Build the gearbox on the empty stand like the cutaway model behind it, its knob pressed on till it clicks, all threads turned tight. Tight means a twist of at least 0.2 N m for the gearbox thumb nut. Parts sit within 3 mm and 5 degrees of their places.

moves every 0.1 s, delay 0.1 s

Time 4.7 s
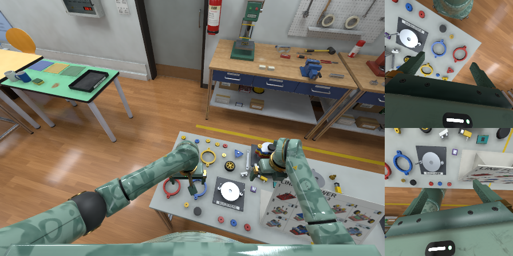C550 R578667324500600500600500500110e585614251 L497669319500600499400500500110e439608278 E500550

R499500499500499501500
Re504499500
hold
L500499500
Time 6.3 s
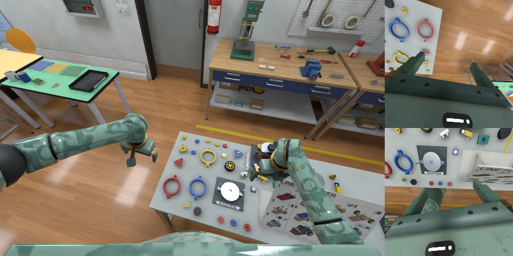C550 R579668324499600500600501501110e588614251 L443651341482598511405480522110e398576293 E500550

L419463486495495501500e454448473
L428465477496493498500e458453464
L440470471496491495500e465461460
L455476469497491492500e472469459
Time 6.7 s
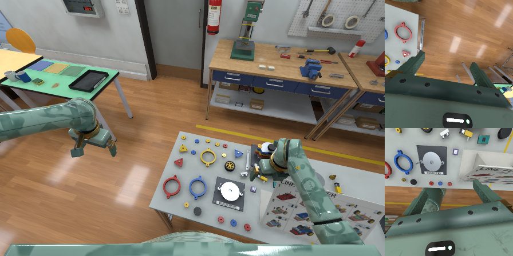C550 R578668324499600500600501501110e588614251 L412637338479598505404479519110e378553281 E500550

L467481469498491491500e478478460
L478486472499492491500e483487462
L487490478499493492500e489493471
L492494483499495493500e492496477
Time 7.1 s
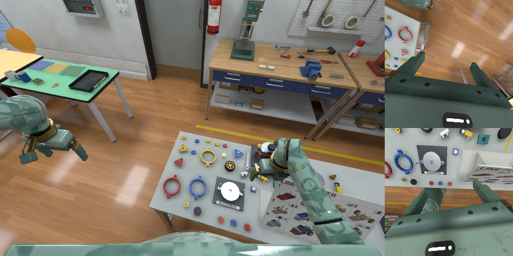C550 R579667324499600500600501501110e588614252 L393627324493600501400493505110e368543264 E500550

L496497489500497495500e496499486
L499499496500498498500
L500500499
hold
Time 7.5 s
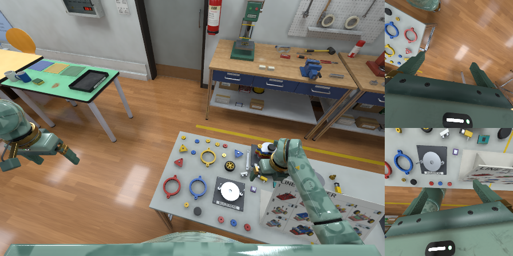C550 R579667324499600500600501501110e588614252 L391625319500600500400500500110e366542257 E500550

hold
R501498500
R505493498e501500498
R512485495e502500495
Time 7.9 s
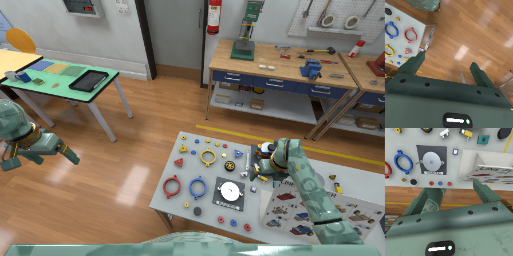C550 R579667324499600500600501501110e588614252 L391625319500600500400500499110e366542257 E500550

R523473491e506499492
R533462487e511498491
R539455485e518495492
R541454484e531487493
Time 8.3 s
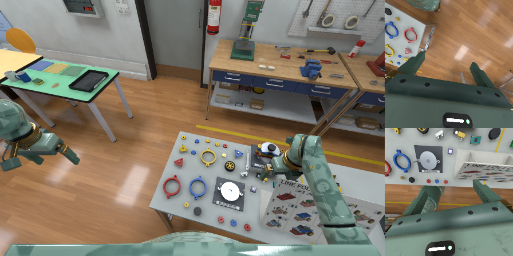C550 R588656320499600500600501501110e590613248 L391626319500600500400500499110e366542257 E500550

R541453484e544478493
R542452484e549472492
R541452484e547468492
R541452484499500499500e544465491
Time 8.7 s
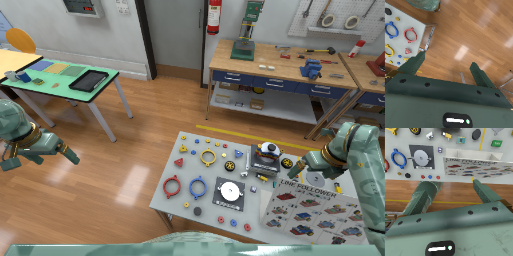C550 R605637314499600501600501501110e606605245 L391625319500600500400500499110e366542257 E500550

R540453485e540464491
R537457486
R528467489
R518479493
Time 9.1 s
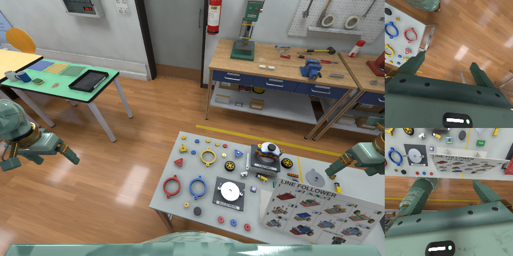C550 R622617308500600500600500501110e623591241 L391625319500600500400500499110e366542257 E500550

R509490497
hold
hold
hold
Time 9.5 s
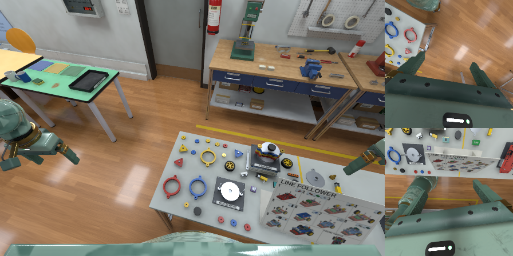C550 R627611306500600500600500500110e626586240 L391625319500600500400500499110e366542257 E500550

B500500499
B503497492
B507493479
R501500501 B512487464
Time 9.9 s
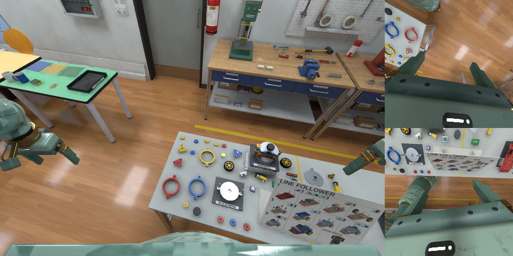C550 R627611306500600500600500500110e627586241 L391625319500600500400500499110e366542256 E500550

B517482451
B521478440
B523476433
B524474428
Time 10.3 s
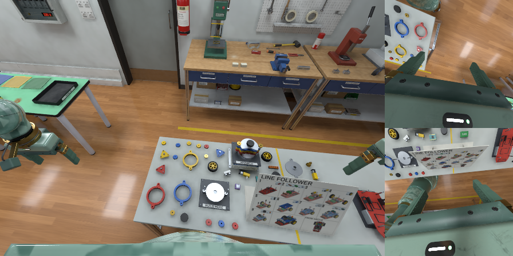C550 R627611306500600500600500500110e625586242 L391625319500600500400500499110e364542252 E500550

L500499498 B524473427
B524474427
B522476434
B519479443
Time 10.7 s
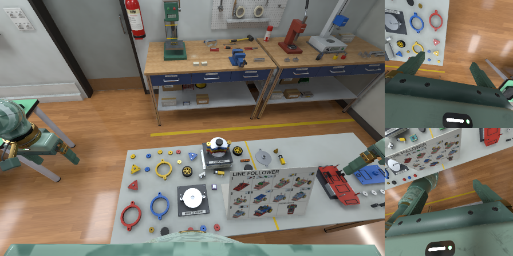C550 R627611306500600500600500500110e625586242 L391625319500600500400500499110e364542252 E500550

B516483453
B511489467
B506494482
hold
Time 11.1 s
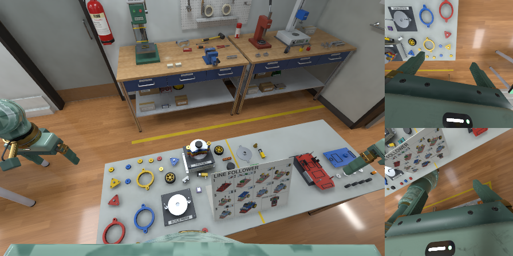C550 R626611306500600500600500500110e625586240 L391625319500600500400500499110e365542255 E500550

hold
hold
hold
hold
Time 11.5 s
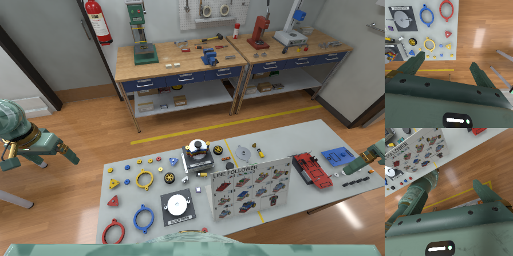C550 R627611306500600500600500500110e627586240 L391625319500600500400500499110e366542257 E500550

hold
R500502500 L500501499
R499504499e499506500 L499505499e500507499
R499508499e499510500 L499508500e500512499
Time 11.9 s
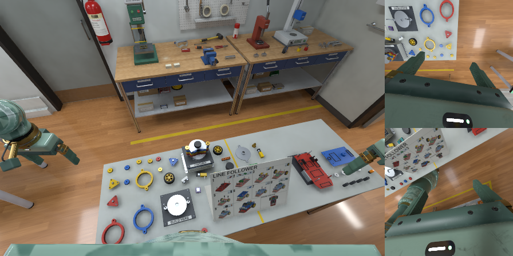C550 R627612306500600500600500500110e626586240 L391625319500600500400500499110e366542257 E500550

R500512500e500513500 L500511500e500516498
R501514501e500515500 L501514500e500517499
R501517500e500518500 L500518499e500520499
R500520499e500520499 L500520500e500522499
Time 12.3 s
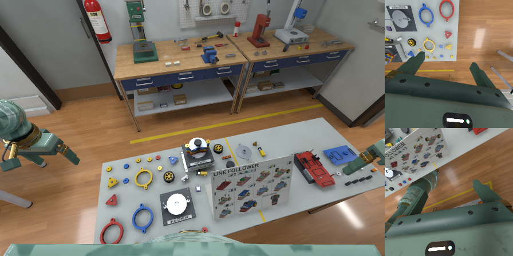C550 R627612306500600500600500500110e626586240 L391626319500600500400500499110e366543256 E500550

R499523499e499523499 L500523500e500524500
R500526500e497525499 L500526500e500525501
R500523500e498523500 L500523500e500523500
R500521500e499521500 L500521500e500522499
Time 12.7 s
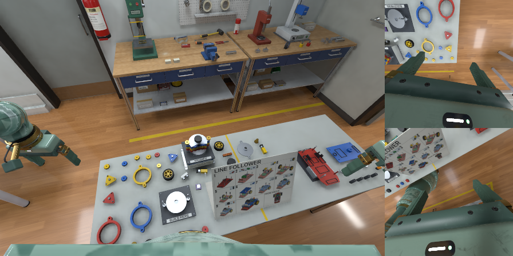C550 R627613306500600500600500500110e625587240 L391627319500600500400500499110e366544257 E500550

R500519500e500520500 L500519500e500521499
R500520500e500520500 L500520499e500521499
R500519500e501520500 L500519499e500521499
R500519500e501520500 L500519500e500521499
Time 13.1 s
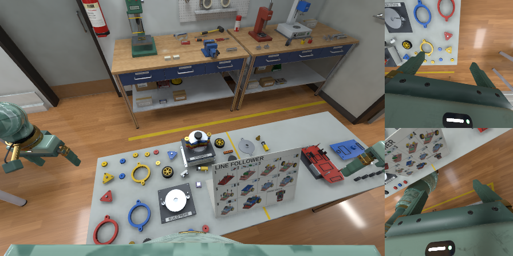C550 R627613306500600500600500500110e625587240 L391627318500600500400500499110e366545256 E500550

R500521500e500521499 L500521500e500522500
R500520500e500520499 L500520500e500521500
R500519499e500520500 L500519499e500521500
R500521499e500522500 L500520500e500522500
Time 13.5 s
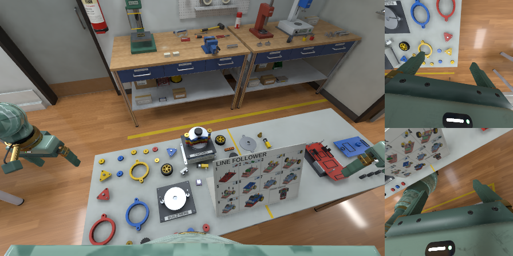C550 R627613305500600500600500500110e625587239 L391627318500600500400500499110e366545256 E500550

R500523500e499523500 L500523499e500523500
R500522501e500522501 L500522500e500522500
R500521500e501520501 L500520500e500522500
R500523500e500521501 L500521500e500523500
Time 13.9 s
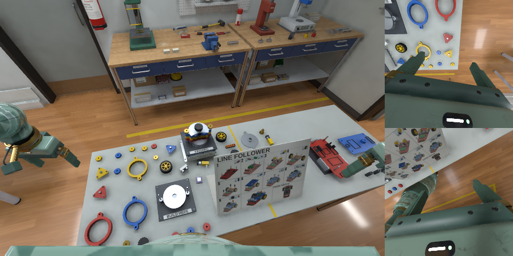C550 R627613305500600500600500500110e625587239 L391627317500600500400500499110e366545255 E500550

R500523500499500500500e500521501 L500521499e500522500
R500522500e500521502 L500520500e500521500
R500521500e501521501 L500520500e500522500
R500523500e500522501 L500522500e500523500
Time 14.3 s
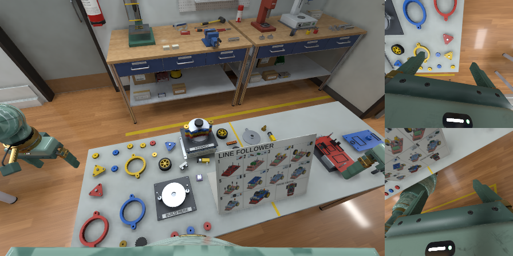C550 R627614304500600499600500500110e625587238 L391627317500600500400500499110e366545254 E500550

R500523500499500500500e500521501 L500521499e500523500
R500522500e500520502 L500520499e500521500
R501521501e500520502 L500520500e500520501
R500523500499500500500e500521502 L500521500e500521501
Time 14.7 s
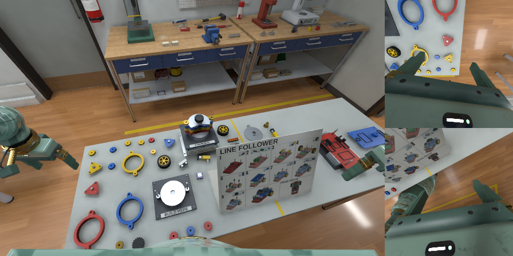C550 R627615303500600498600500500110e625587237 L391627315500600500400500499110e365546253 E500550

R500523500e500521502 L500521500e500522501
R500523500499500500500e500521502 L500521500e500522501
R500522501499500500500e501520502 L500520499e499521501
R500524501499500500500e500521502 L500521500e499521501
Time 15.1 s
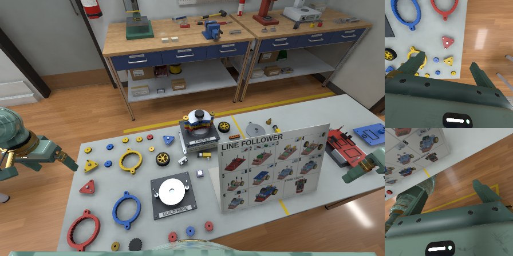C550 R627616302500600496600500500110e625587236 L391627314500600500400500499110e365546251 E500550

R500525500499500500500e499522502 L500522500e500522501
R500522500499500500500e500520502 L500519500e499520501
R500523500499500500500e500520502 L500520499e499520501
R500522501499500500500e501520503 L500519500e499520501
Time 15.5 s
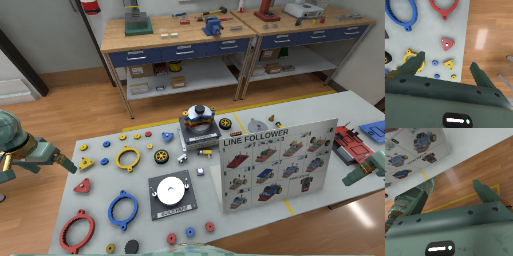C550 R627617300500600495600500500110e625587235 L391627312500600500400500499110e365546249 E500550

R500525501498500500500e500522503 L500521499e499521501
R500525501e500522503 L500522500e499521501
R500525500498500500500e500521502 L500522500e499521501
R500524500e500520502 L500520500e499520501
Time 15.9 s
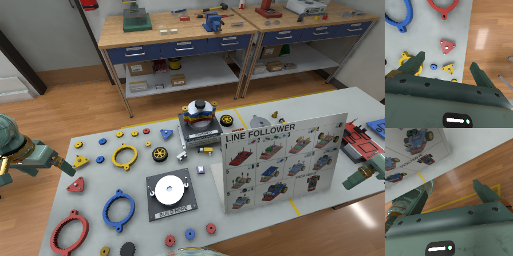C550 R627618298500600493600500500110e625587234 L391627309500600500400500499110e365545247 E500550

R500523500498500500500e500520503 L500520499e499519501
R500521500e501519503 L500518500e499518501
R500519501499500500500e503517502 L500515500e499517500
R500515500499500500500e503514502 L500512499e499515499
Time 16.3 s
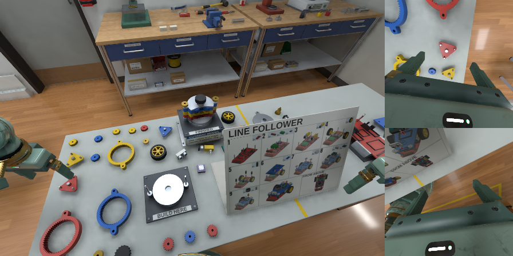C550 R627619295500600490600500500110e625587232 L391626306500600500400500499110e364545245 E500550

R500510500e502510502 L500508499e499510499
R500506500 L500505499e500505500
R500503500 L500502500
hold
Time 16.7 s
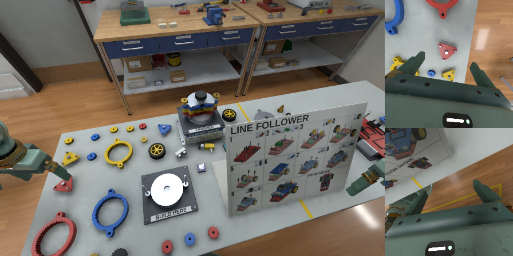C550 R627618294500599489600500500110e626586231 L391624305500600500400500499110e364544242 E500550

hold
hold
L502510502
L504519505500500500460
L505523506500500500460
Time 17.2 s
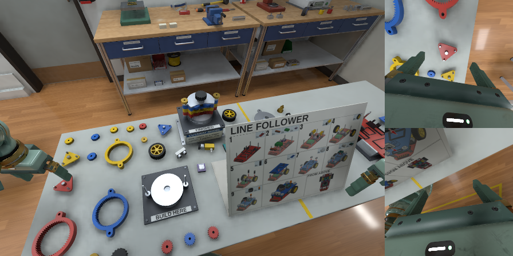C550 R627619294500599489600500500110e626587231 L391626305500600500400500499110e364545244 E500550

L505522505500500500460
L503513503500500500460
L501504501500500500460
L500500500500500500482
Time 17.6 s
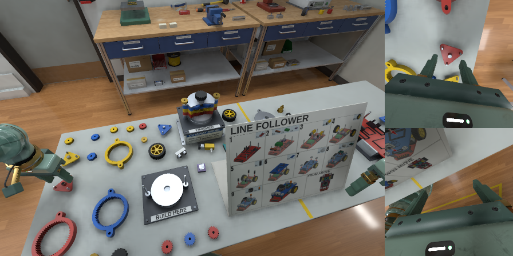C550 R627619294500599489600500500110e626587231 L393634307500600500400500500038e365550248 E500550

hold
hold
hold
L499505497
L499510496
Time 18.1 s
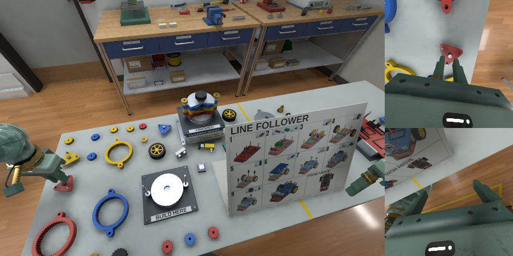C550 R627619294500599489600500500110e626587231 L393634307500600500400500499020e365550248 E500550

L499512496
L500511498
L500507499
hold
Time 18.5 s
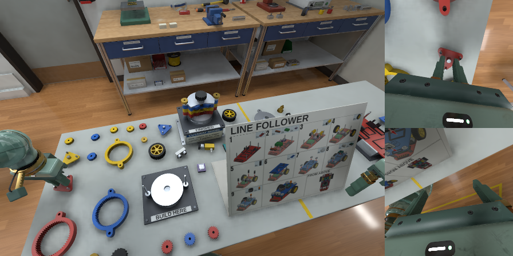C550 R627619294500599489600500500110e626587231 L393639306500600499400500500020e365551248 E500550

hold
L500500500500500500480
hold
hold
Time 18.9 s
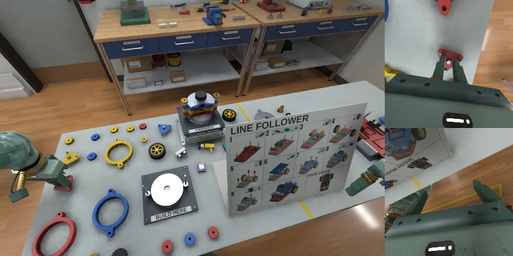C550 R627619294500599489600500500110e626587231 L393640306500600499400500500018e365551248 E500550

hold
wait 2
L500490500
L501478499
L509463499500499500500
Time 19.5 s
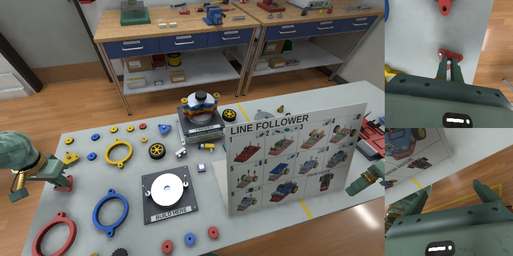C550 R627619294500599489600500500110e626587231 L393640306500600499400500500010e365551248 E500550

L520454498500498500500
L540462498500496500500
L557477497500494499500
L567485496499493499500
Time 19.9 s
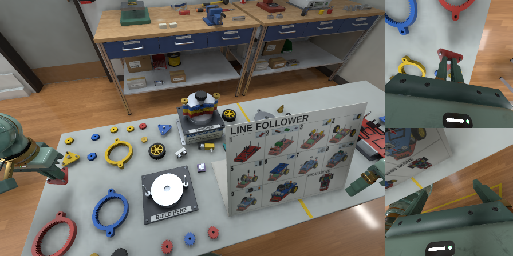C550 R627619294500599489600500500110e626587231 L402622306500600500400500496010e365547247 E500550

L568486496499492500500
L568486496500492500500
L567486496500493499500
L567486496500493499500
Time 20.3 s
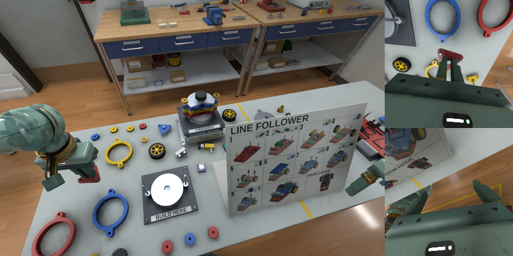C550 R627619294500599489600500500110e626587231 L430616304499600500401499485010e371556264 E500550

L566485496500493499500
L566485496500492500500
R500500499 L566487495500492500500
L563496496500493499500e557501544
